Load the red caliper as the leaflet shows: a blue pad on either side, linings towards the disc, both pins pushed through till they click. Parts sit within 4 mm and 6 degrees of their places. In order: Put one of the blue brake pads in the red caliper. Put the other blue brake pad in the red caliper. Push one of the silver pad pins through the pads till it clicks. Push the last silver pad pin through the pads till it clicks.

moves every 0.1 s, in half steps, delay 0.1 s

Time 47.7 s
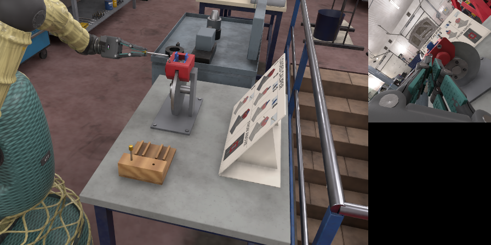C535 R467630546597499475490591459005e404566458

hold
hold
R500500498
R503502495502498502500
R506502493
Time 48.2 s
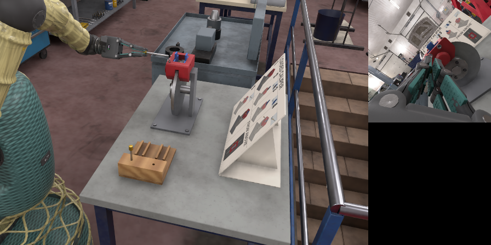C535 R467630545597500476490591459005e404566458

R510500494
R511498498
R511498498
R511500496
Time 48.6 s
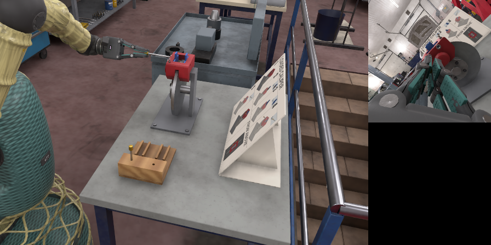C535 R469630544597501476489591460005e405566456

R511500496
R507500497
hold
hold
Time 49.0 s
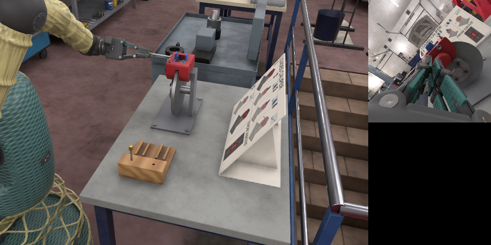C535 R471630544597501477490591459005e405566456

R506500499
R513500497498502498500e508504500
R520500494
R527500492
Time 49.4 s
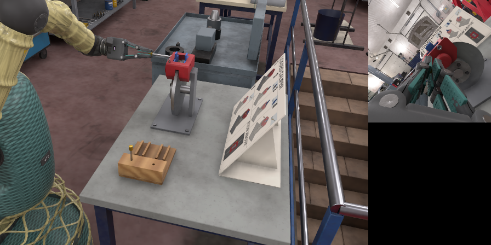C535 R473630543597500476490591459005e406567456

R528500492
R528500492
R528500492e514506491
R530500493e517508489
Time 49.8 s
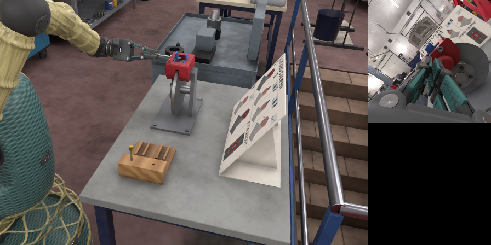C535 R479630542597500476490591459005e408567455

R533500491e514506491
R537500490
R537500490
R537500490
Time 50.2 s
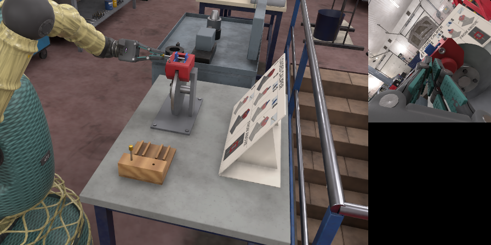C535 R484630541597500476490591459005e410569453

R533500491
R527500492
R522500493
R520500492e512506491
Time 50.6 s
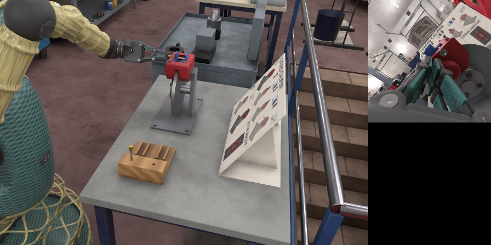C535 R489630540597500476490591459005e412569452

R516500493
R513500495
R509500498
R502500498
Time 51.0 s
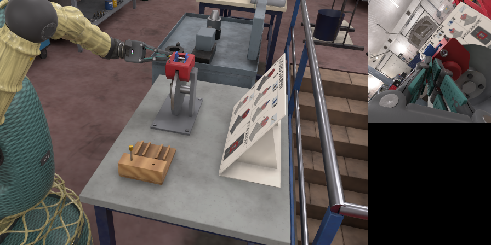C535 R489630539597500476490591459005e413570451

R500500498
hold
hold
R500500498500500500513
hold
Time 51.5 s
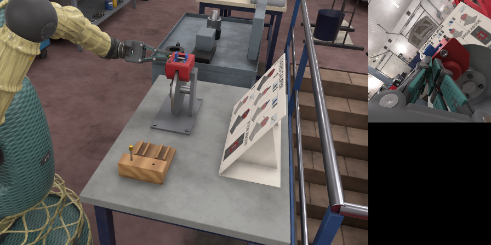C535 R489630539597500476490591459005e412570452

hold
hold
R492502500
R478502505
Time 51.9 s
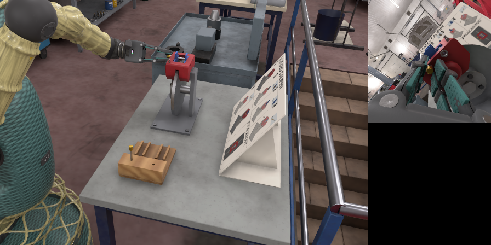C535 R489630539597500476490591459018e412569451

R458498503502500502516e487494501
R444496493e484488488
R446494467508502508500e487486460
R461492440517502516500e498490418
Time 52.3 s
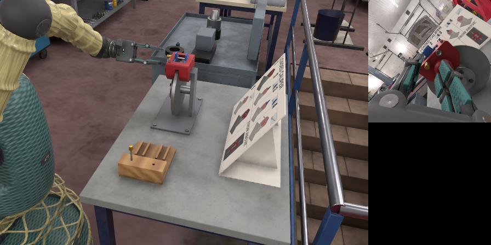C535 R479630538597502476489591460035e409568451

R475492414525502526500e510498375
R480492399534506539500e519510346
R480494393541508546500e522526333
R482498391543512547500e520538334
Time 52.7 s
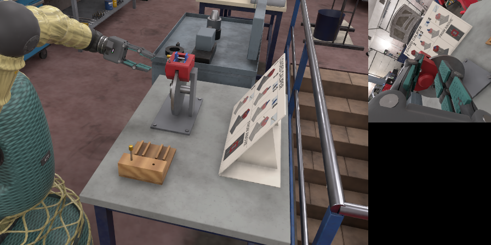C535 R474629522594524477471593477035e411567426

R484502390540516548500e516548342
R486506390540518550500e510556350
R490512391538520550500e506562360
R492516391536522549500e503568371
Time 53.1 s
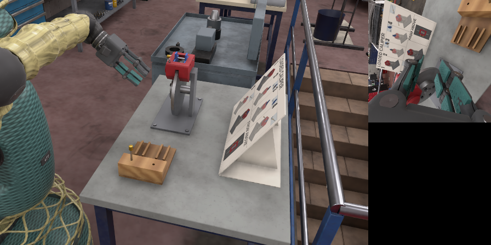C535 R470630495573566482435575512035e414577391

R495520390533526551500e501572381
R496524390529528552500e498570395
R498524393527528551500e493570406
R498524393523530552500e491568416
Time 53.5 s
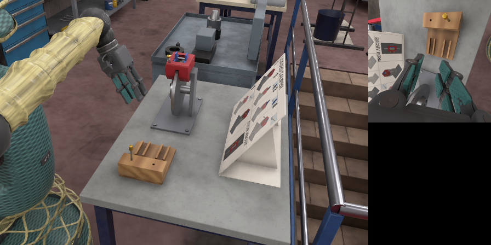C535 R468634471540591490418541541035e414592364

R499526399519528550500e490562428
R499528407514524544500e488556438
R497538423509518533500e487550448
R498548446506512520500e492542461
